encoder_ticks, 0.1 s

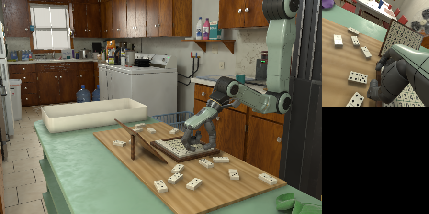R joints -24 -10 123 -8 -77 26, 471 170 51, -1 14 -99, 100 0 -1, 17, tips 22 31 129, 23 81 131, 8 53 89, -13 48 80. Torso joints 722. Camera 816 1125 446, -20 -95 -22, -98 21 0
1778,1935,3445,1955,1175,2344,17,22,31,129,23,81,131,8,53,89,-13,48,80,722

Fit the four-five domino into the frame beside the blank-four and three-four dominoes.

1801,1937,3442,2027,1188,2243,17,22,30,129,23,81,131,8,52,89,-13,48,79,722
